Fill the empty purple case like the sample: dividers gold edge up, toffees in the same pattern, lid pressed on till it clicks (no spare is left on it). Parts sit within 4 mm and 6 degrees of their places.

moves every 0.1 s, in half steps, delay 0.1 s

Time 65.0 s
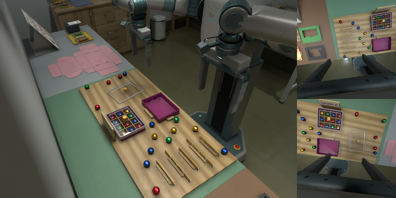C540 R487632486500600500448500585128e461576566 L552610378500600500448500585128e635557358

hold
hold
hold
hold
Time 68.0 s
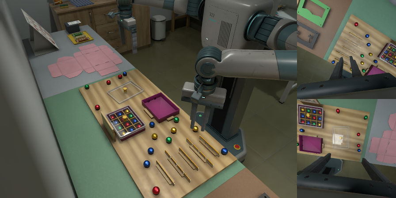C540 R468632518500600500448500585128e467581601 L539642373500600500405500532026e623566356

L469572490500452500500
L469572490499452502500
L469572490499452502500e458524502
L469572490499454502500
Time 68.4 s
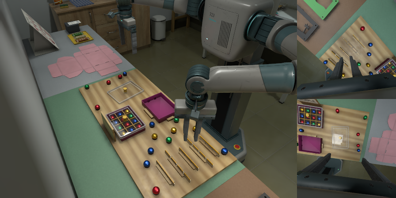C540 R468632518500600500448500585128e467581602 L533654371501600501400501504026e617570356

L470572488499454502500
L471572489499454502500
L471574489499452502500
L473574490499452502500
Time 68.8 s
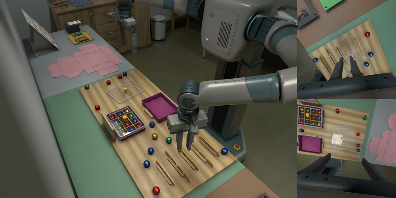C540 R468632518500600500448500585128e467581602 L528667369501600500403501477026e610575357

L475574491499454502500
L483568494500460500500e462528507
L490558496499470502500e471528505
L497538501499482502500e483516504
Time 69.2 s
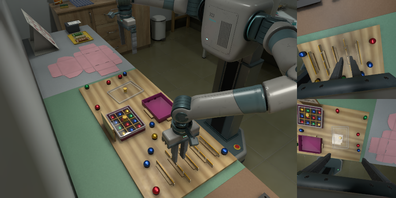C540 R468632518500600500448500585128e467581602 L524679368501600501412501453026e604581357

Le492510502
hold
L502498501
L502498501500500500500
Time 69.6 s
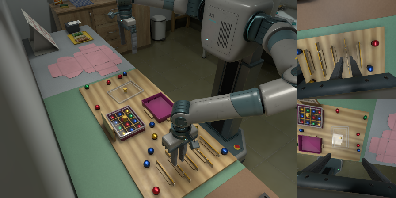C540 R468632518500600500448500585128e467581602 L524683368500600500415500448026e602583358

hold
hold
hold
R503498502 L502496501
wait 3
L501518498
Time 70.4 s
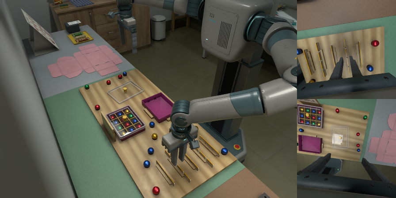C540 R468632518500600500448500585128e467581602 L524683368500600500415500448026e602583358

L499538497
L501538498
hold
hold
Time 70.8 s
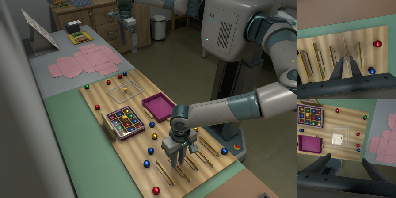C540 R468632518500600500448500585128e467581602 L523688367500600500415500448026e601585358

hold
R503498502
L503498499500500500474
hold
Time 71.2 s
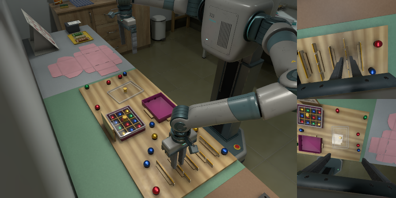C540 R468632519500600500448500585128e467581602 L523688367500600500415500448026e601586358

hold
hold
L502488501
L502468501
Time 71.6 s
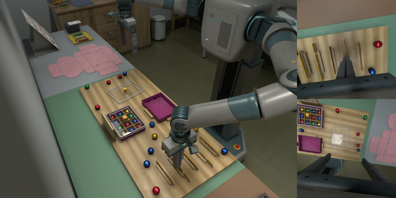C540 R468632518500600500448500585128e467581602 L524688367500600500415500448002e601586358

L499440513
L495416535
L489416566
L482436595
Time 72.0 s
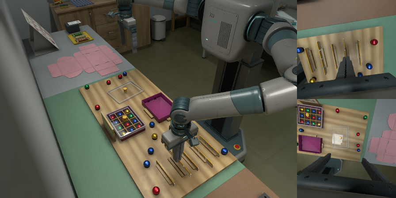C540 R468632518500600500448500585128e467581602 L523679370500600500415500448002e602582358

R502498501 L477464618e445474520
L475484629e429480526
L474494635
L475498636
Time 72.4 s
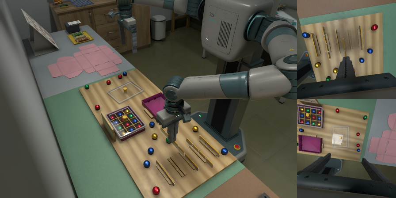C540 R468632518500600500448500585128e467581602 L519672389500600500415500448002e595576360

L475498636
L477498634
L477498634e409496551
L477498634e407494557
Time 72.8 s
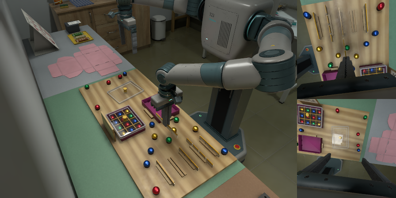C540 R468632519500600500448500585128e467581602 L514672412500600500415500448002e582575366

L475498636
L475498636
L477504634
L477512630
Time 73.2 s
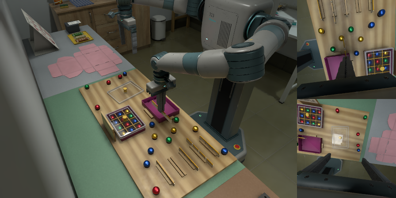C540 R468632519500600500448500585128e467581602 L509672435500600500415500448002e566574376

L481522609e423520570
L488532575e446520551
L495532542e470520528
L499522516e484520514
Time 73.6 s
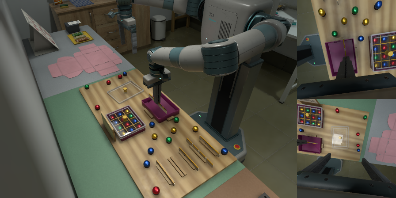C540 R468632519500600500448500585128e467581602 L506677452501600500415500448002e553576388

hold
hold
hold
hold
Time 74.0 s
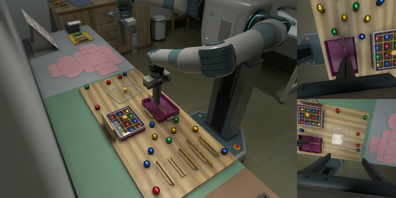C540 R468632519500600500448500585128e467580602 L506679453500600500415500448002e551578389

hold
hold
L504498498
hold
L504498498
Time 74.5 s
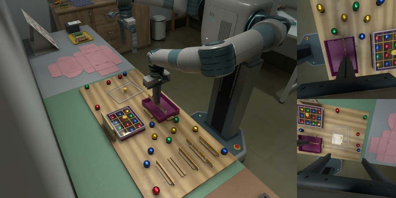C540 R468632519500600500448500585128e467580602 L506679453500600500415500448002e551579389

hold
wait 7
L501500498
L499502497
L499508497500498500500
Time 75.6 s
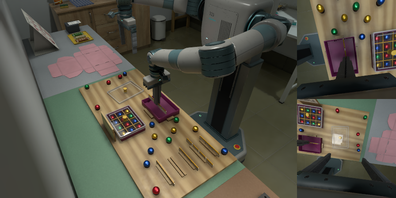C540 R468632519500600500448500585128e467580602 L506679453500600500415500448002e551579389

L501510498
L503512499
L502512501
L502514501
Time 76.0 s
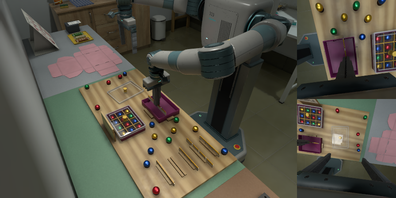C540 R468632519500600500448500585128e467580602 L505681452500600500415500447002e551580389

L503514499
L503514499
L503512499
L503512499
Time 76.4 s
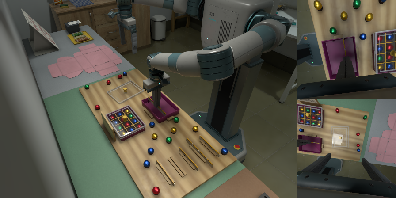C540 R468632519500600500448500585128e467580602 L505683453500600500415500447002e551582389

L503512499
L503514499
L503514499
L503514499
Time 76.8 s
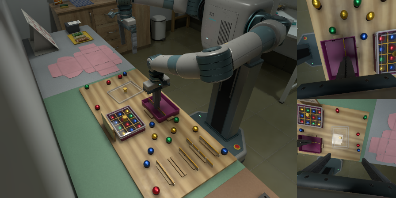C540 R468632519500600500448500585128e467580602 L505686453500600500415500447002e550583389

L503512499
hold
hold
L503502499500500500524
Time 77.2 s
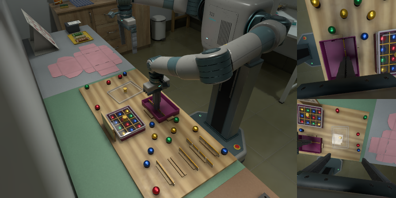C540 R468632519500600500448500585128e467580602 L505687453500600500415500447002e550585389

hold
hold
hold
L503492499
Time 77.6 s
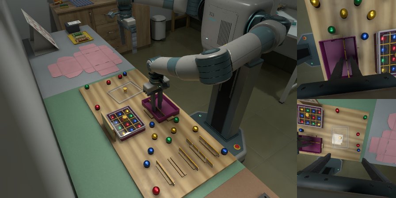C540 R468632519500600500448500585128e467580602 L505688453501600500415500447026e550585389

L503474499
L507452493
L523438467
L542438434
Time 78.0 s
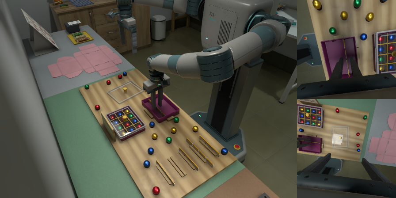C540 R468632519500600500448500585128e467580602 L506683452500600500415500447026e551583389

L560456405
L572476390
L577490383e608488419
L579496379e614490425
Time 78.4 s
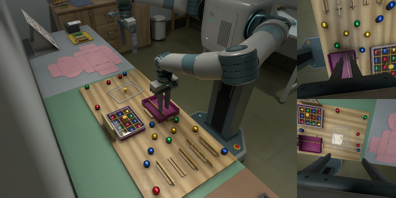C540 R468632519500600500448500585128e467580602 L515676437500600500415500447026e563577377

L576498380e617492432
L578498381e621500437
L576498380e624498443
L579500379
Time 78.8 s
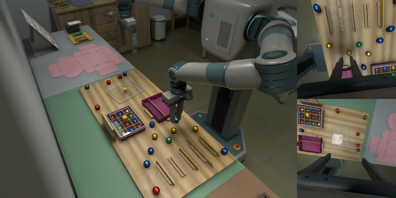C540 R468632519500600500448500585128e467581602 L528676416500600500415500447026e584576365

L576500380
L578502381
L574508383e619512473
L570518393e604514481
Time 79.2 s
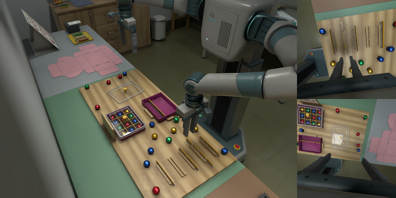C540 R468632518500600500448500585128e467581602 L541677396500600501415500447026e606577357

L552532422
L532538454
L516530479
hold
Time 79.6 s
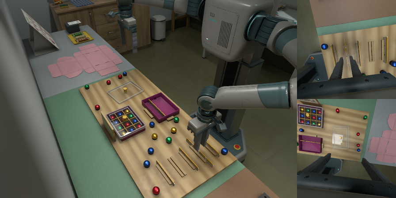C540 R469632518500600500448500585128e467581602 L549682383500600501415501447026e621580354

hold
hold
hold
hold
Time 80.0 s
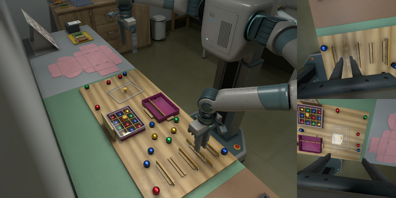C540 R468632518500600500448500585128e467581602 L549683383500600500415500447026e622581354

L500498504
hold
L500498504
hold
hold
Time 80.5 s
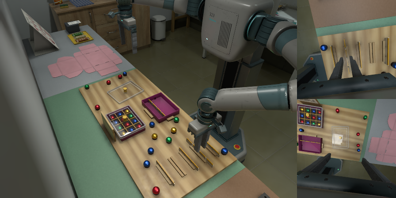C540 R468632518500600500448500585128e467581602 L549683383500600500415500447026e621581354

L502502501
L500520500499502502500
L500538500
L500536500
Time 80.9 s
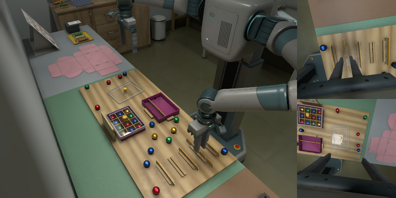C540 R468632518500600500448500585128e467581602 L549685383500600500415500447026e621581354

hold
hold
L502500501
L502498501500500500474
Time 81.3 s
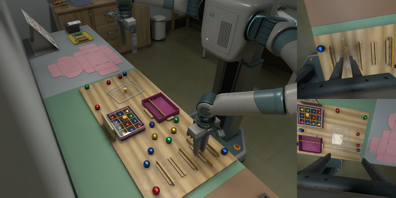C540 R468632518500600500448500585128e467581602 L549689383500600500415500448026e620583354

hold
hold
hold
L502494501
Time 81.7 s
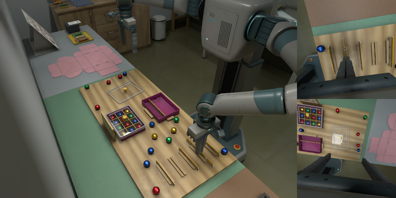C540 R468632518500600500448500585128e467581602 L549689383500600500415500448002e620584354

L502476501
L500452504
L490428527e493462503
L477416554e470454507
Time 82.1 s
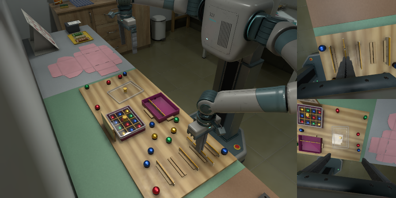C540 R468632518500600500448500585128e467581602 L549684383500600500415500448002e621582354

L463432588e427458515
L452456614e400468520
L446480627
L443492632
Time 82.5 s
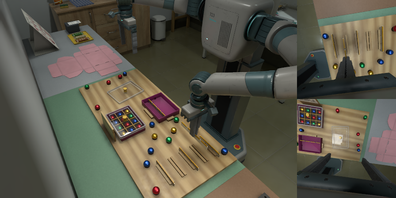C540 R468632518500600500448500585128e467581602 L542674398500600499415500448002e612575356

L443498635
L443498635e365498552
L443500635e368496559
L442498633e369498569
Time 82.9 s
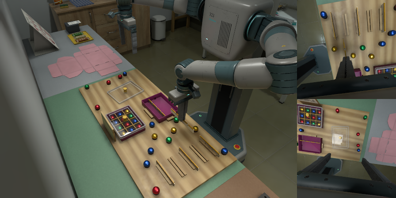C540 R468632518500600500448500585128e467581602 L532673420500600499415500448002e590574363

L443500632e375502575
L443500632
L445506631
L448512623
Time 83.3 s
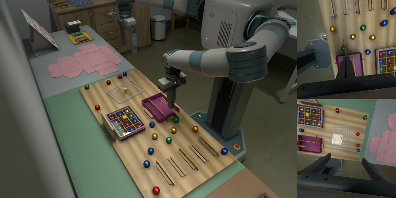C540 R468632519500600500448500585128e467581602 L521674442500600499415500448002e567574375

L460522597
L475530565
L489526533
hold
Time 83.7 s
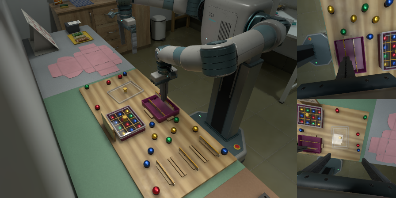C540 R468632519500600500448500585128e467581602 L515678458501600499415500448002e552578388

hold
hold
hold
hold
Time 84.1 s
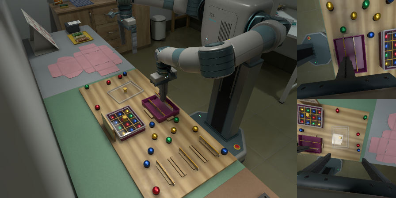C540 R468632519500600500448500585128e467581602 L514679459500600500415500448002e551580389

hold
L504498498
L505498496
hold
hold
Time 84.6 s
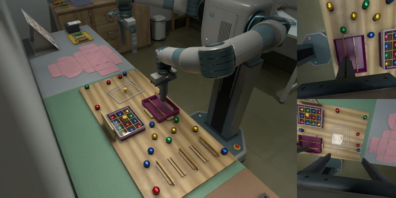C540 R468632519500600500448500585128e467581602 L514679458500600500415500448002e551579389

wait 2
L500502500
L500506500
L502510501
L502510501
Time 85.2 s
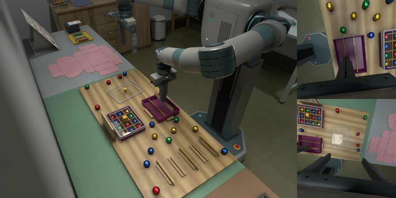C540 R468632519500600500448500585128e467581602 L514679458500600500415500448002e551580389

L502512501
L502512501
L503514499
L503514499
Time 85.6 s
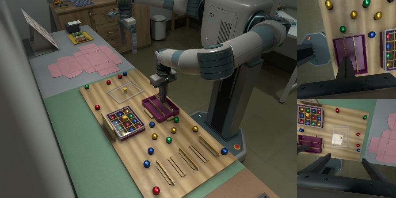C540 R468632519500600500448500585128e467581602 L514681459500600500415500448002e550581389

L503514499
L503514499
L503512499
L503512499
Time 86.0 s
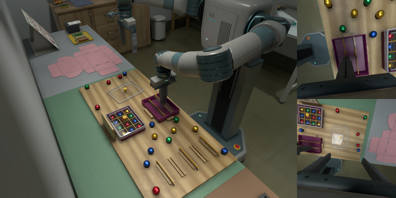C540 R468632519500600500448500585128e467581602 L514684459500600500415500448002e550583389

L503512499
L503514499
L503514499
L503510499
